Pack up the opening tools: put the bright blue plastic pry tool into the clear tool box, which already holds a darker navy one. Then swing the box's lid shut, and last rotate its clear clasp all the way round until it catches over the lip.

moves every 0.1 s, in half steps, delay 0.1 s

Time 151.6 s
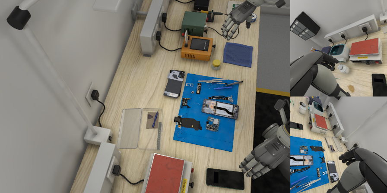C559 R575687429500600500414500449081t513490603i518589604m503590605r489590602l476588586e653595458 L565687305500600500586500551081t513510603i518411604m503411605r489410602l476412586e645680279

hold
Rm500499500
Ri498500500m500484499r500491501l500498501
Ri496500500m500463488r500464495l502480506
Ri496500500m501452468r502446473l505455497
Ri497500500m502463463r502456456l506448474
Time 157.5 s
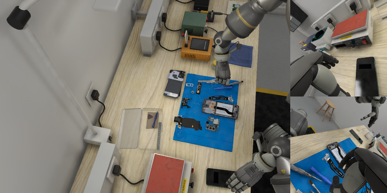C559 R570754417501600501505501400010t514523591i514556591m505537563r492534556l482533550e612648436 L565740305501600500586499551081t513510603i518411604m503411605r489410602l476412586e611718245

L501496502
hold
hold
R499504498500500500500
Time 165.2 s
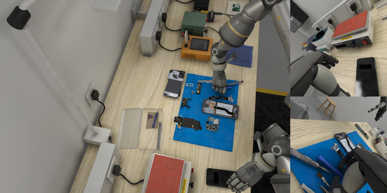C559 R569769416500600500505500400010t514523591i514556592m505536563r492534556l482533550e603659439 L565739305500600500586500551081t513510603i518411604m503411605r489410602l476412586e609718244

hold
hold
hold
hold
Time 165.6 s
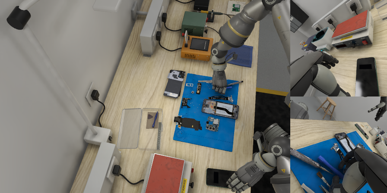C559 R569769416500600500505500400010t514523591i514556592m505536563r492534556l482533550e603659439 L565739305500600500586500551081t513510603i518411604m503411605r489410602l476412586e609718244

hold
Rt500503499i500497500
Rt500505500i500495500
hold
Ri500495500
Ri500499500
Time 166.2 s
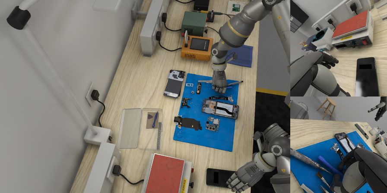C559 R569769416500600500505500400004t514528591i515552592m505536562r492534556l482533550e603659439 L565739305500600500586500551081t513510603i518411604m503411605r489410602l476412586e609718244

Rt500501500
Rt500501500
Rt500503500
Rt500504500
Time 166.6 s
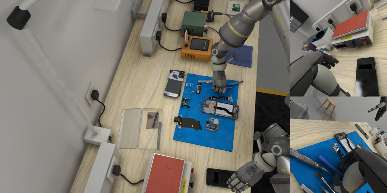C559 R569769416500600500505500400003t514529591i515553592m505536562r492534556l482533550e603659439 L565739305500600500586500551081t513510603i518411604m503411605r489410602l476412586e609718244

hold
Rt500503500
Rt500503500
hold
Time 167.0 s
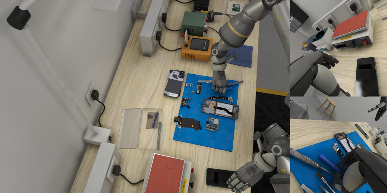C559 R569769416500600500505500400000t514533591i515553592m505536563r492534556l482533550e603659439 L565739305500600500586500551081t513510603i518411604m503411605r489410602l476412586e609718244

Rt500499499
Rt501501497i501496498m500500498r500500498l500500498
Rt501502497i501495498m500500497
R500496500r500500497
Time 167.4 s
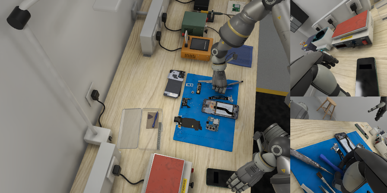C559 R569770416500600500505500400000t515533589i515551591m505536561r492534554l482533549e603659439 L565739305500600500586500551081t513510603i518411604m503411605r489410602l476412586e609718244

R500482500t500502499i500497499m500500497l501500498
R497466499m500500497r500500498
R494452496r500500498l501500498
R483438490498504501500m500500497r500500498l500500498
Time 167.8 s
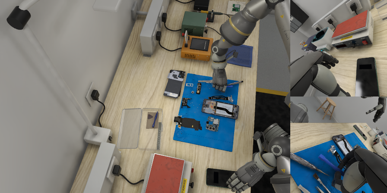C559 R568763416500600500505500400000t515533589i515551591m505537557r492533552l483533547e606654437 L565739305500600500586500551081t513510603i518411604m503411605r489410602l476412586e609718244

R470424480496508502500t500503499r500500498
R456434471494516502500
R443462461491526504500m500501498r500501498l500501499
R433486456489532505500
